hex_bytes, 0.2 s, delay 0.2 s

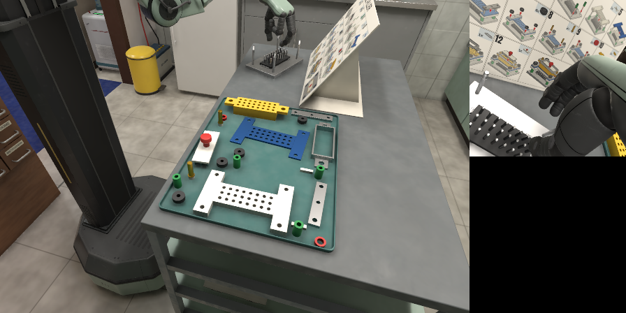R 156 374 1030, -2 100 0, 75 1 -66, 43, tips 20 25 149, 31 87 150, 8 87 150, -13 48 79. Camera 1370, 1 68 74, 100 -1 0

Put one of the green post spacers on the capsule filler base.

5EA90E7CF7F97F482CA07800800800800800800800800800800800800
